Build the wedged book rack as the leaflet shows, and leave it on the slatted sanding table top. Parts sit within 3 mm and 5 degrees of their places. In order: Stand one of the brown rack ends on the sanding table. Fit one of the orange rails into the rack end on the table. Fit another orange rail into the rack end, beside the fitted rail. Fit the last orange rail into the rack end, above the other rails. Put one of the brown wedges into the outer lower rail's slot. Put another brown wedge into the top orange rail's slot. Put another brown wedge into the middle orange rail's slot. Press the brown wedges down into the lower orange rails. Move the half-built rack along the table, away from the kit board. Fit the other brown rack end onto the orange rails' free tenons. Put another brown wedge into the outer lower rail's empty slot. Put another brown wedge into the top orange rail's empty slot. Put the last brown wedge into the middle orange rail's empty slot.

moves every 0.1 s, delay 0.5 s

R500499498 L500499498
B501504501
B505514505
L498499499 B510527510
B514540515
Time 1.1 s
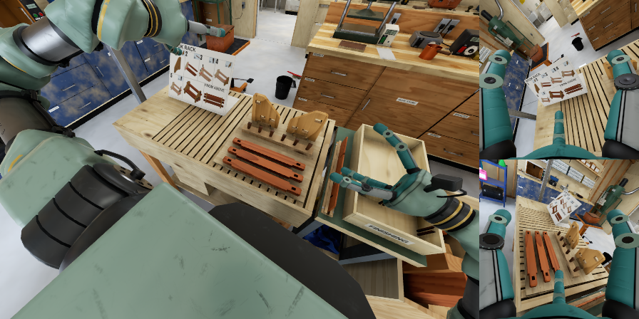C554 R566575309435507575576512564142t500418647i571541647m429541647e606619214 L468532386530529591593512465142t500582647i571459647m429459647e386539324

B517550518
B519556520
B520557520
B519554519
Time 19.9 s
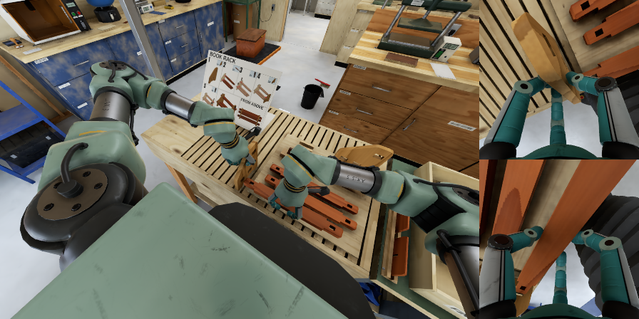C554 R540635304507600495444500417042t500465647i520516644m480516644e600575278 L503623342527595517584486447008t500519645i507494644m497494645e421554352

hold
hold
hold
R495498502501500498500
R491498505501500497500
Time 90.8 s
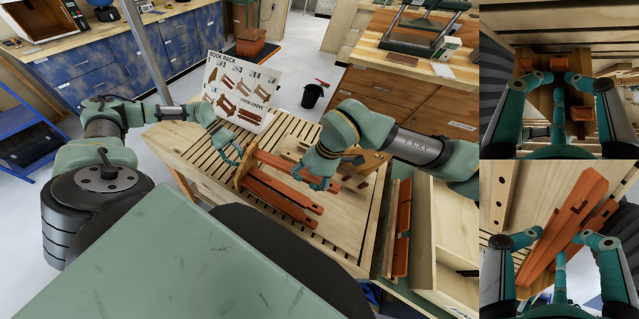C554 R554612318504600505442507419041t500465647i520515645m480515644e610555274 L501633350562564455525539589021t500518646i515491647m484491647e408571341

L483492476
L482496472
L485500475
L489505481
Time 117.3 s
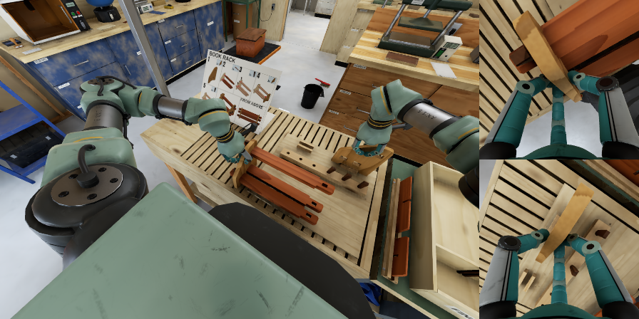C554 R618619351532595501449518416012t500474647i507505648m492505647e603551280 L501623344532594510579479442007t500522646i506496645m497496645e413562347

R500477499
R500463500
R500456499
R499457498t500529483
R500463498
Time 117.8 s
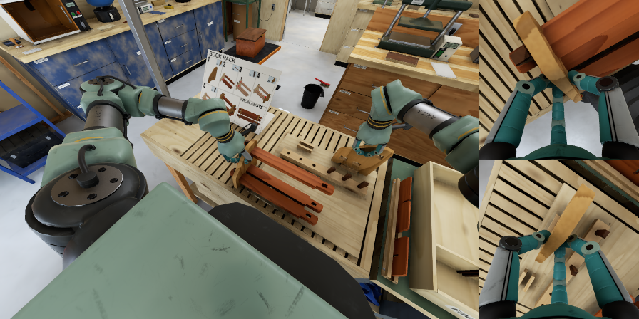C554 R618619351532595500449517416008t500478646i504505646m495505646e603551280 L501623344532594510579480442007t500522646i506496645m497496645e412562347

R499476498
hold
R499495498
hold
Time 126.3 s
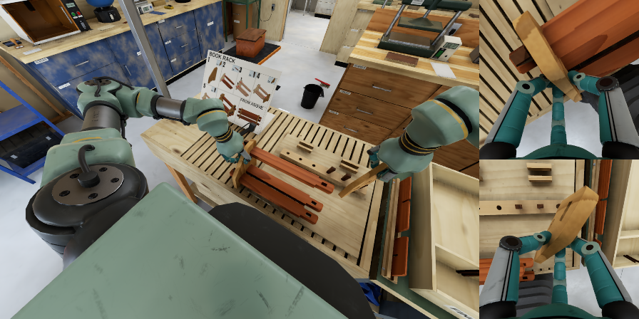C554 R602600316526596514546501411007t500479645i504505646m495505646e626531251 L500623345533594509579478442007t500522646i506496645m497496645e411562346

R465516472498480498500
R465519480498486499500
R466520488499491500500
R468520495499496500500
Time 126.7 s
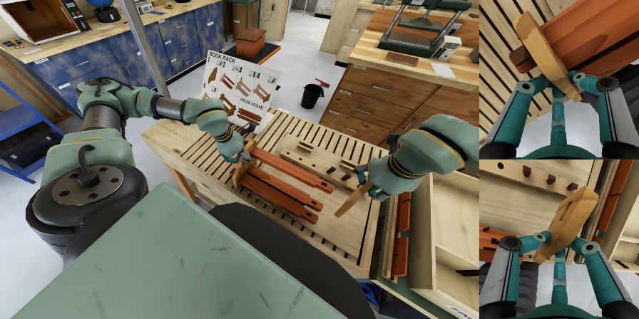C554 R592604305524596517567496426007t500479645i504505646m495505646e627532249 L500623345533594509579478442007t500522646i506496645m497496645e411562346

R472518499
R481512500
hold
R496500499
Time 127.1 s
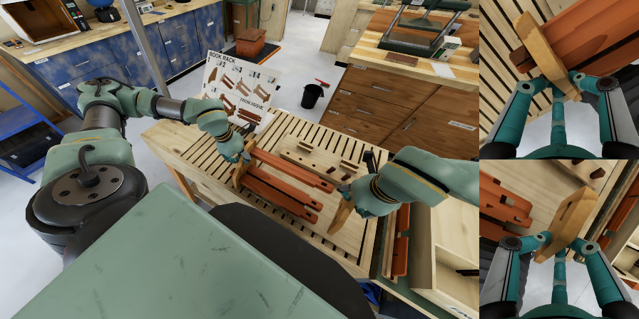C554 R581610297523595519581493442007t500479645i504505646m495505646e626533252 L500623345533594509579478442007t500522646i506496645m497496645e411562347

L499502497
hold
hold
hold
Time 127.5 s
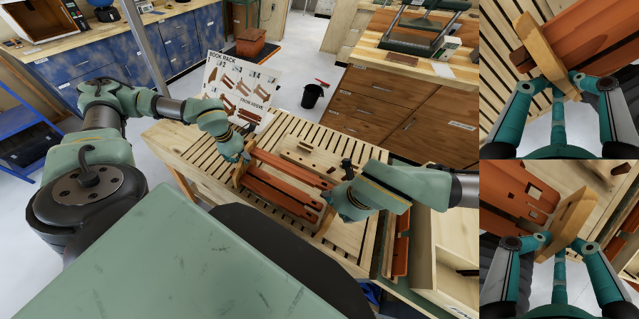C554 R573616296522596519583492444007t500479645i504505646m495505646e622538260 L501623345533594509578478442007t500522646i506496645m497496645e411562346

hold
hold
hold
hold
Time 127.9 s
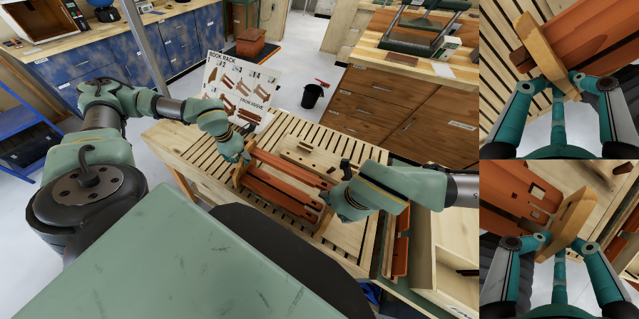C554 R572616296522596519582492444007t500479645i504505646m495505646e621539261 L500623345533594509579478442007t500522646i506496645m497496645e411562346

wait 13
R499499502499500501500
R499499504498500502500
R497499505
R496499504
R495499503
R494499502501500500500
R494498502502500499500
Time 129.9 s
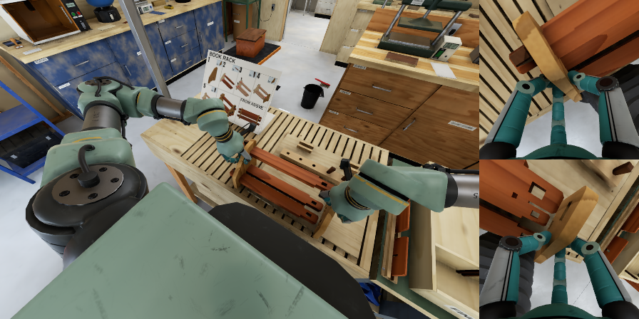C554 R572616297522596519582492444007t500479645i504505646m495505646e621539261 L500623345533594509579478442007t500522646i506496645m497496645e411562346

R494498501
R495498501502500498500
R495498500502500499500
R495498501
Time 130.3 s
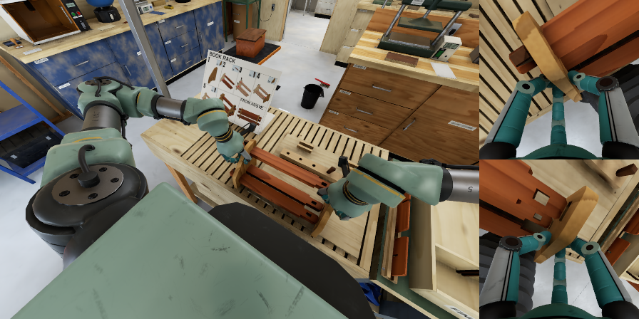C554 R571616298520596517583493444007t500479645i504505646m495505646e621539262 L500623345533594509579478442007t500522646i506496645m496496645e411562346

R494498502
R495498502501500500500
hold
hold
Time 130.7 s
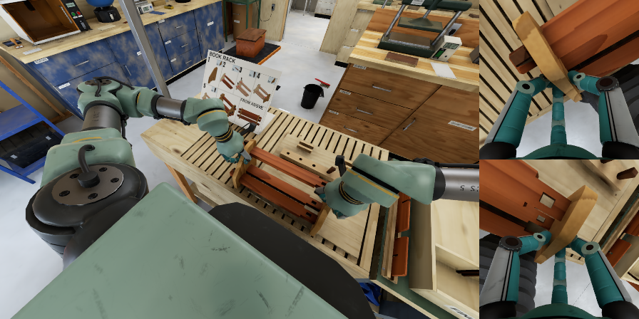C554 R570616299521596519582493444007t500479645i504505646m495505646e619539264 L500623345533594509579478442007t500522646i506496645m496496645e411562346

hold
hold
hold
hold
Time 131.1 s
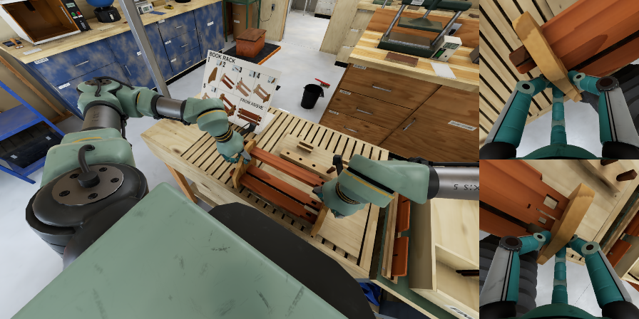C554 R568616300522595520582492444007t500479645i505505646m495505646e618539265 L500623345533594509579478442007t500522646i506496645m496496645e411562346

hold
hold
hold
hold
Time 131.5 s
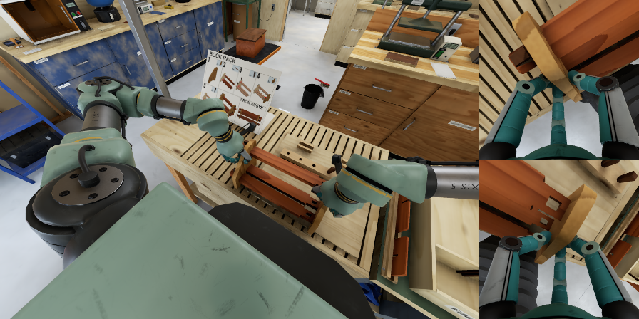C554 R568616300522595520582493444007t500479645i504505646m495505646e618539266 L500623345533594509579478442007t500522646i506496645m496496645e411562346

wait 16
R496497500501501500500
R492496502502501500500
R488496506502501499500
R485497508
R483498510
R484498510500500499500 L499501497
R488495508501499501500 L498492498500500502500
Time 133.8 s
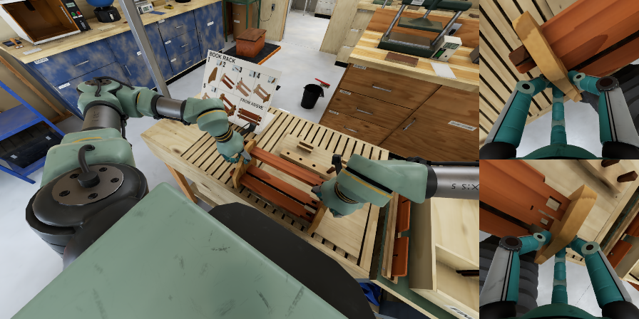C554 R568616300522595520582493443007t500479645i504505646m495505646e618539266 L500623345533594509579478442007t500522646i506496645m497496645e411562346

R492492508502499503500 L495483500502499504500
R487491512503499504500 L486479507502499504500
R477493518503499503500 L476479515503500503500
R466496525502499502500 L464484523
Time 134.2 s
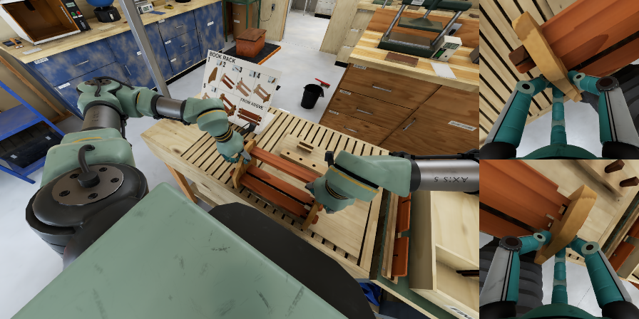C554 R563616303523595521582493443007t500479645i504505646m495505646e614539270 L500623345533594509579478442007t500522646i506496645m497496645e411562346

R458497529 L457490528501500501500
R454498532 L453493531
R454498532501500501500 L454496532
R455499532 L454496532
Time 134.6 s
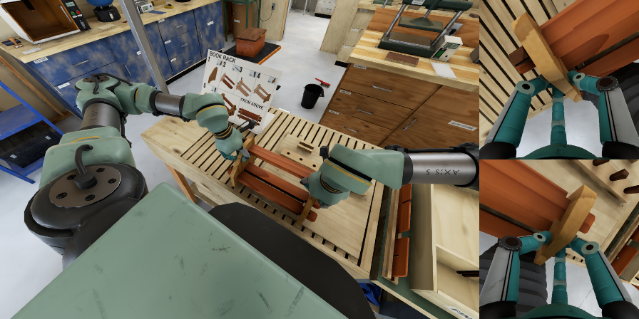C554 R559614307520595523582496443007t500479645i504505646m495505646e612539272 L498619346529595510580482443007t500522646i506495645m496495645e412560346

R456499531 L456497531
R456499530 L456496530
R455499530 L455497530
R454499531e452508520 L454497531
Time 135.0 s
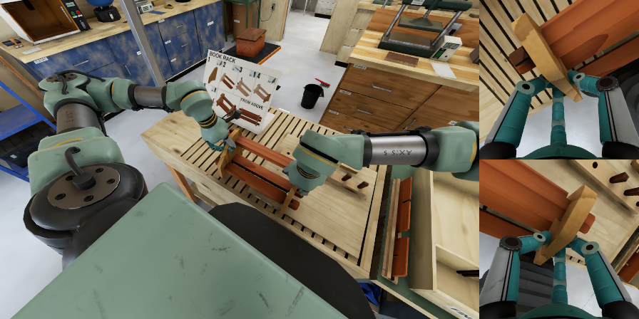C554 R546614317519595524583497444007t500479645i504505646m495505646e602540281 L485617355527595511580484443007t500522646i506495645m496495645e401555339

R454499531e451511518 L454497531
R457500529e453512515 L457498529
R462502526502499501500e457511512 L462500526501500500500
R474507518e469512508 L473506518
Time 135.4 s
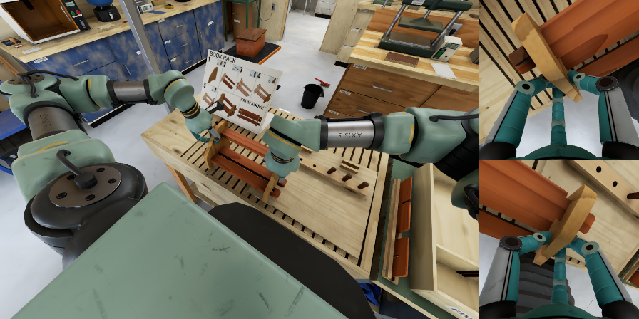C554 R532614327519595524583498444007t500479645i504505646m495505646e588541289 L470617366527596511580484443008t500522646i506495645m496495645e391552331

R485511510e479511505 L484510509
R494509503501500500500e487509503 L493508503
hold
L500499498
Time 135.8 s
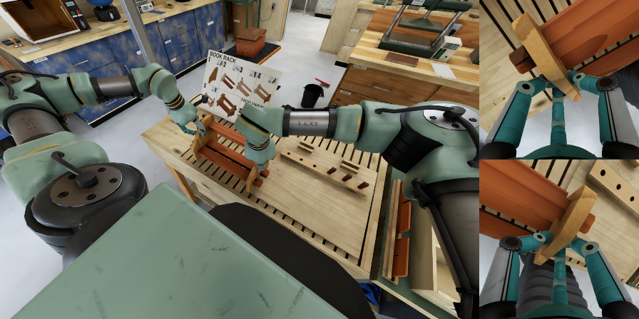C554 R518615337519595524583498444007t500479645i504505646m495505646e572544295 L456618376528595511580484443008t500522646i506495645m496495645e387549325

hold
hold
hold
hold
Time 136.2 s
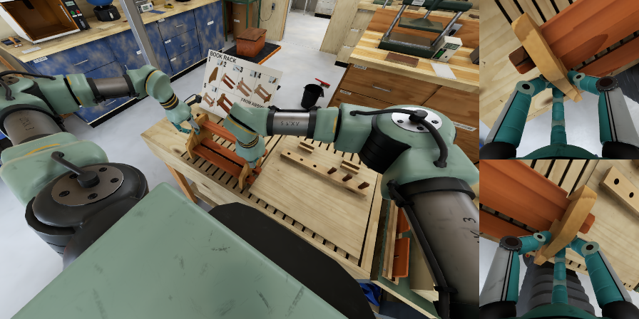C554 R512619341518595525583499444007t500479645i504505646m495505646e565547297 L450621380527596512581485443007t500522646i506495645m496495645e386549323

R498500499501499499500 L501498498501501498500
R496501500501499497500 L501500498
R494502501 L500501497501500498500
R495501500 L500500497501500499500
R498501499502500500500 L501499497501500500500
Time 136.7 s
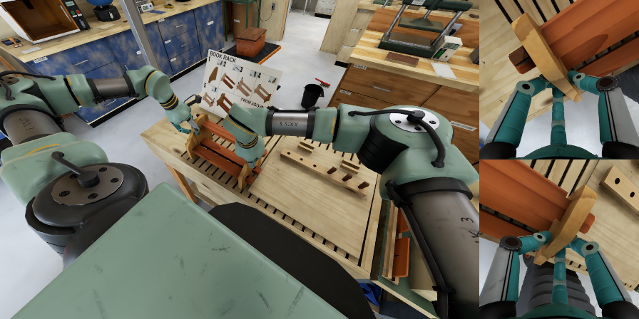C554 R512619342518595525583499444007t500479645i504505646m495505646e564547297 L450621380527596512581485443007t500522646i506495645m496495645e386549323

R502500497502500502500 L503498496502501501500
R505500495503500503500 L505499495502501502500
R506500495503500504500 L505499495502500503500
R504500495 L504499496
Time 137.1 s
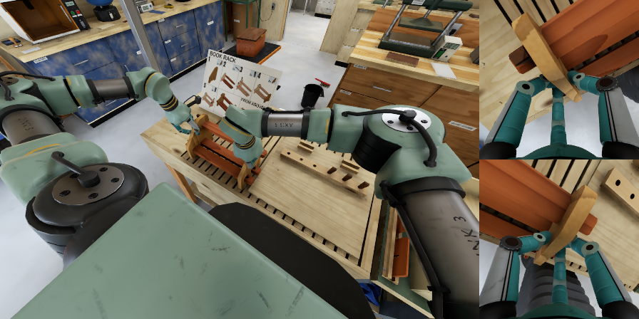C554 R511620342520595526583497445007t500479645i504505646m495505646e562547298 L450622380528595513580484443008t500522646i506495645m496495645e385549323

R502501497t500522489i472482476m526483477 L502501497501500502500i469519469
Rt500508497i489493493m510494494 Lt500477488i478514481m522515480
Rt500499500i501500500m499500500 Lt500491496i498502495m500503495
Rt500498500i502501500m498501500 Lt500502500i514493501m484493501
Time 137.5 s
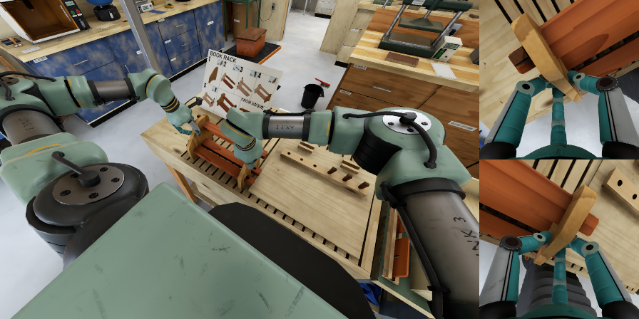C554 R511621342518594527583500445007t500479645i504505646m495505646e563548297 L451622380526595515581487442007t500522646i506495645m496495645e386549323

Rt500497499i502501499m498501499 Lt500504501i516493502m483493502
Rt500497499i503501499m497501499 Lt500504501i515494503m484493503
Rt500491500i513506499m487506500 Lt500503501i507497502m492496502
Rt500493502i517507500m485507501 Lt500501500m497499501
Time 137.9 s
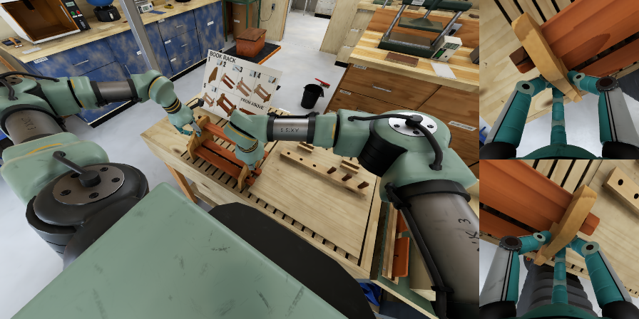C554 R512621342516594529584503445009t500479645i505506647m494506646e565549297 L451623380524596517581490442008t500522646i506495645m496495645e386549324

Rt500498502i513505500m488505501 Lt500499500
Rt500503501i506502501m495502501
Rt500505500m499500500
Rt500505500
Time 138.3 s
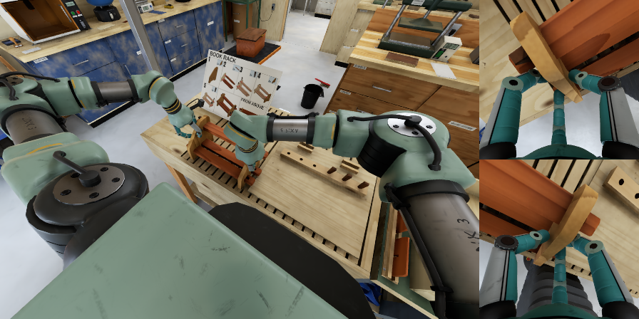C554 R512621342516594529584502445016t500474645i508507646m491508646e565549297 L451623380524596516581489442033t500525647i521488646m479488646e386549324

Rt500503500
Ri503501501
R500499498 L501498498501499501500
R499499498499500499500 L501498498502499503500
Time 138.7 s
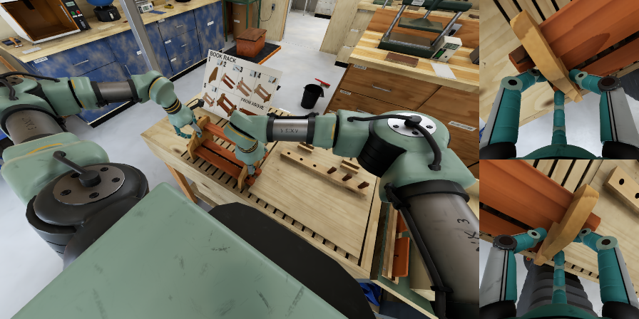C554 R512621342516594529584502445036t500471647i521512646m478513647e565549297 L451623380524596516581489442035t500525647i522488647m478487647e386549324

R499498497 L502497498503498505500t500499499
R498497497 L502497497504498506500
R498497496499500499500i502500500 L502496497505497507500
Ri500499500
R498496496i499499499 L501496498
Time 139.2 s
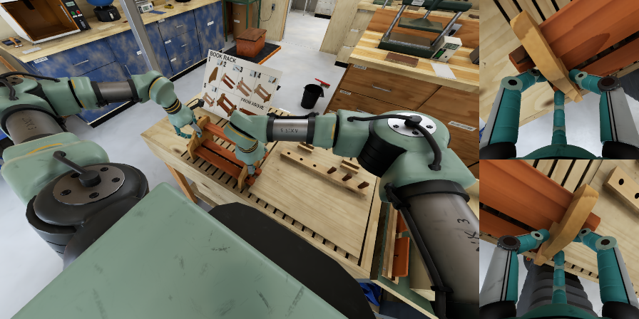C554 R512621342517594529583502445034t500475647i521512647m478513647e565549297 L451623380524596516581490442035t500525647i522488647m478487647e386549324

R497488495 L499489496
R496479492i499500500 L497481495t500501501
R496469490 L496473492
R500465488500502501500t500504500i497499500m503498500 L495469491t500505501i504498500m497498500
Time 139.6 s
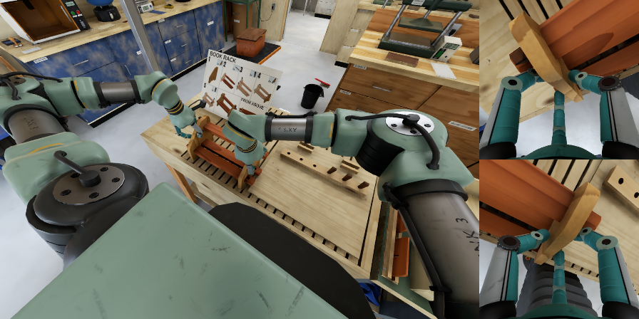C554 R511621341518594528583501445035t500475647i523513647m478513647e564549297 L452623379518596520583497444034t500525646i522488647m478487647e387550325

R518469488500507505500t500504499i495497498m505497498 L495462490t500508500i507496500m494496500
R540476488500512510500t500514494i482490491m517490491 L494457489
R559484489500516513500t500504499i495498499m504497499 L494453488
R569487490500518515500t500509496i489494495m510494495e577512472 L495453487
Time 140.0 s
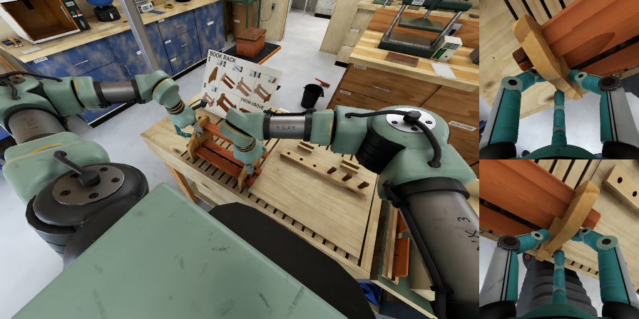C554 R510619340518594528584500445035t500475647i522512646m478513647e563547297 L451620379515596522583500445034t500525646i522488647m478487647e387549325

R572489490500519516500t500493504i508505505m492504505e576517466 L495458488
R572489490500519516500t500493503e575519459 L495466490
R571490489500519516500t500493503 L496478493
R570491490500519515500 L497488496
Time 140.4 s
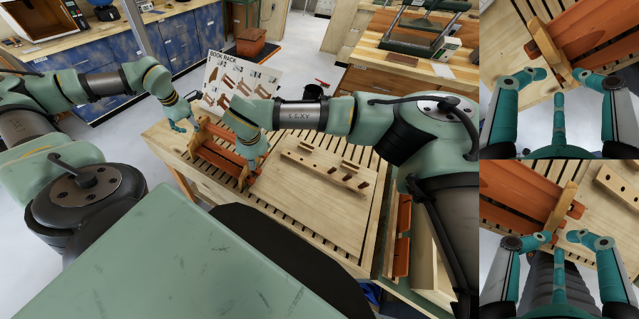C554 R514609337516595527580503440020t500481645i515509644m485509644e571541296 L450610376515596523583500445047t500532647i527485647m473485647e385547321

R571494490500519515500
R572498490500518515500
R572505489499517514500
R571512489498516514500
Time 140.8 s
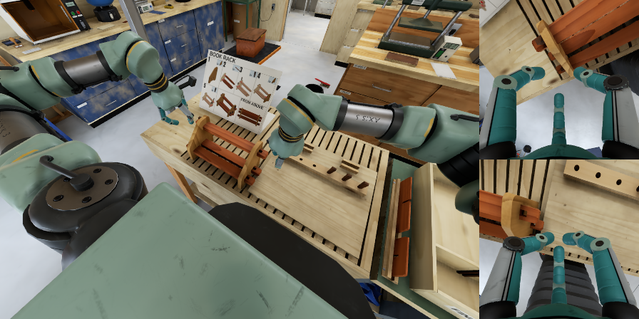C554 R536605334504597525565516425020t500481646i515509645m485508645e595545286 L447596373515596523583500445050t500533647i529484647m472484647e381545318

R570518490496516513500
R568522490496515512500
R567525491496515512500
R567526491496514511500 L500499499
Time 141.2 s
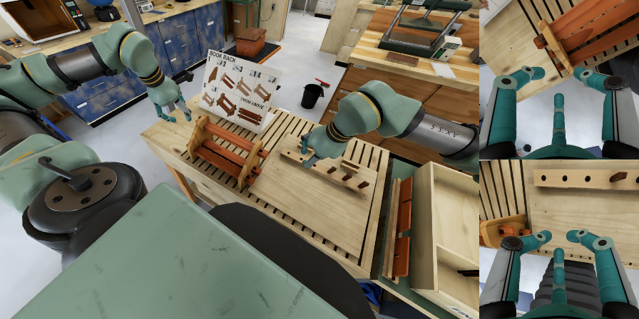C554 R558603332492597525544526414026t500479647i518511647m482510647e615550270 L447593372515596522583500445050t500533647i529484647m472484647e381545318

R567527490496514511500
R567526490496514511500
R565526490496514511500
R561526491496513511500
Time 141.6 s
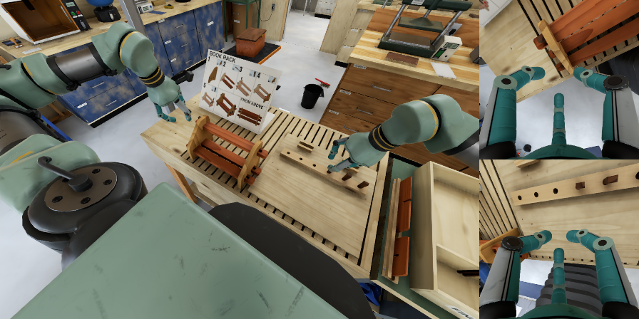C554 R580608329482596523524527407027t500479647i518511647m482510647e626557255 L447593373515596522583500445050t500533647i529484647m472484647e381545318

R547526492497510508500
R530524494498507505500
R514517496
R505509498
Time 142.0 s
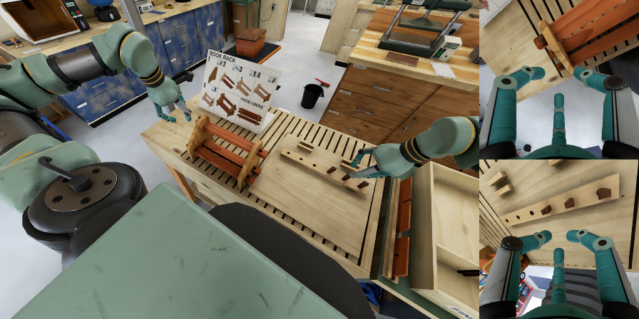C554 R601617327473594522506525403027t500479647i518511647m482510647e630563244 L447593373515596522583500445050t500533647i529484647m472484647e381545318

hold
hold
hold
R501507498501499500500
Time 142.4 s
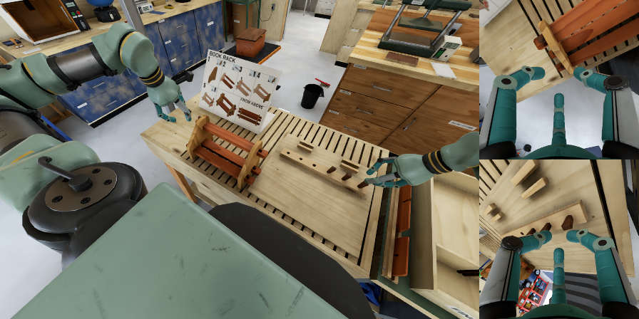C554 R618626325466592522491520403027t500479647i518511647m482510647e630567241 L446593373515596522583500445050t500533647i529484647m472484647e381545318

R502515498
R502520498
R501520498
R500514498
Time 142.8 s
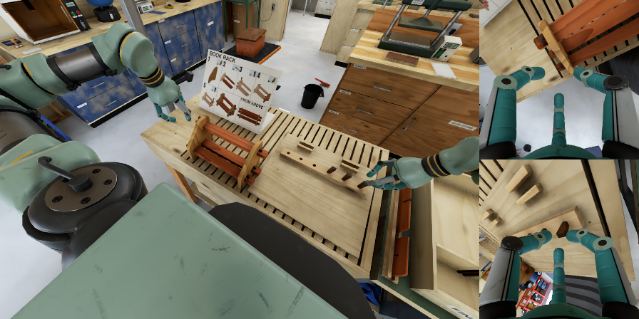C554 R619628325467592522490520403027t500479647i518511647m482510647e630569241 L446593373515596522583500445050t500533647i529484647m472484647e381545318

hold
hold
Rt500504500i496497500m504498500
Rt500505500i495497500m505498500
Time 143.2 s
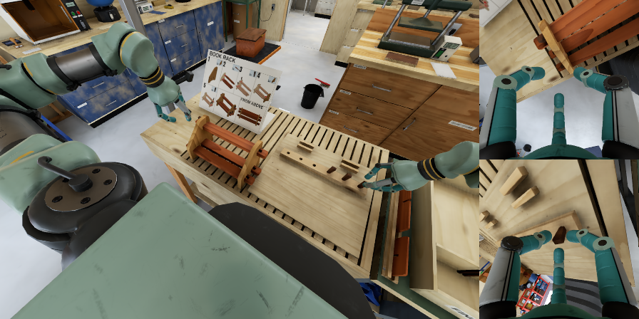C554 R620633325466591523491521403027t500479647i518511647m482510647e630571242 L447593373515596522583500445050t500533647i529484647m472484647e381545318

Rt500505500i495497500m505498500
Rt500505500i495497500m505497500
Rt500502500i497498499m502498499
Rt500503498i495497497m505497497
